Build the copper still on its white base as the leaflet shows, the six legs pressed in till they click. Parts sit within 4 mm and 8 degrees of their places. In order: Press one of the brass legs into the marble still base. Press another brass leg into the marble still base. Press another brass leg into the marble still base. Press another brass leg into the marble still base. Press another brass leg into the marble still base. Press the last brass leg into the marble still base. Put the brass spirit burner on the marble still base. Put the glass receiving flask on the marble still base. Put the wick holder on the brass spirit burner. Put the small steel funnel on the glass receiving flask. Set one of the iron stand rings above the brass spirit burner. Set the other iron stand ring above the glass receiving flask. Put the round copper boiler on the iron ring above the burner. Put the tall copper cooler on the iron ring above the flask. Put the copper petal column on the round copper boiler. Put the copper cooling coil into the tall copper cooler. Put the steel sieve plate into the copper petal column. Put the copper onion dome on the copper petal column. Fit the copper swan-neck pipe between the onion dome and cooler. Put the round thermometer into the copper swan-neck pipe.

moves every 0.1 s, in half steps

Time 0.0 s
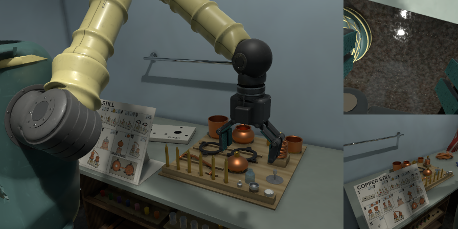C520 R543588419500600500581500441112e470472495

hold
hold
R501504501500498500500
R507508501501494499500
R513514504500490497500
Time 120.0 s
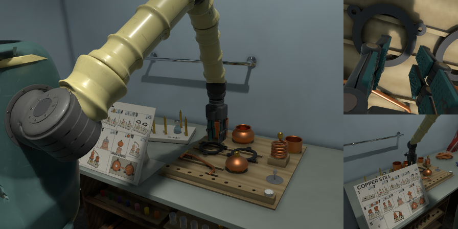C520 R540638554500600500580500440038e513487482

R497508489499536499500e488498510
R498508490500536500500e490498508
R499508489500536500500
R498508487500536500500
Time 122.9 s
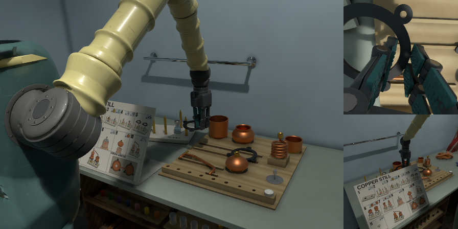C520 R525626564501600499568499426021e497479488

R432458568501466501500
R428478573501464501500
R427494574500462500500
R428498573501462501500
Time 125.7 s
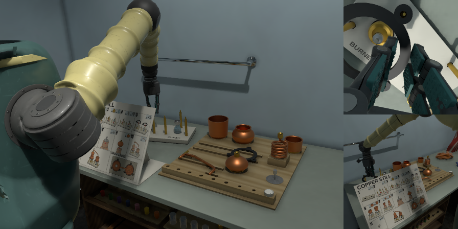C520 R467626621500600500598500520021e475508517

R500508500
R499504499
hold
hold
R500498500
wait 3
R500500500500500500511
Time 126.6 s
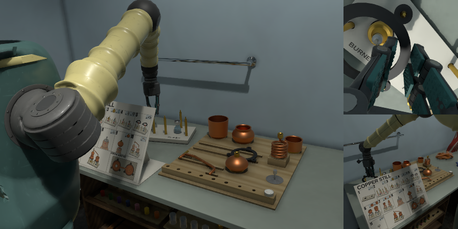C520 R467627621500600500598500520021e475509517

hold
hold
hold
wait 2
R505476494500502500506
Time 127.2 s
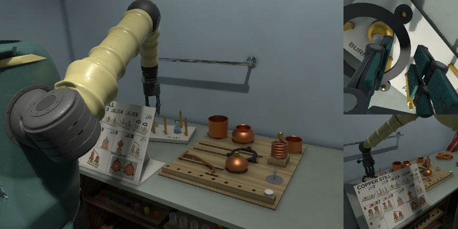C520 R467627621500600500598500520032e475509517

R516456485
R540460468500502500500
R563476452500504500500
R581490441500506500500
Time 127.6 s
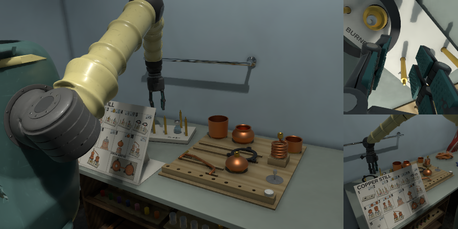C520 R476619615501600500598499518038e480500511

R586496435500506500500
R587498431499506501500e560470455
R588498434497506500500e560474452
R589502432499506499500e556478454
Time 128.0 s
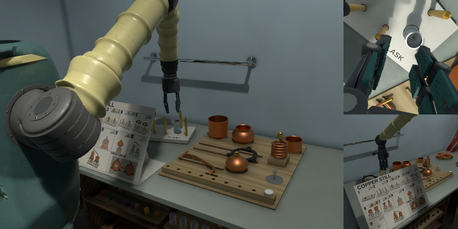C520 R495619600500600500599500513038e493493501

R588500434500506500500
R586498435500506500500
R588502434497506500500
R586510435497506500500
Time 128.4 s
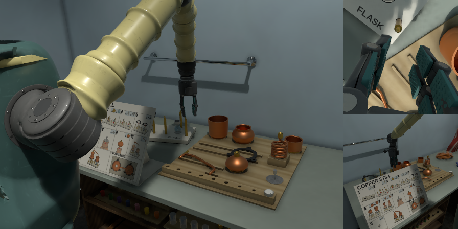C520 R514619586500600500600500509038e504489490

R586516435500506500500
R585518434500506500500e553500454
R585518434499506499500e555504455
R588520434499506499500e550506457
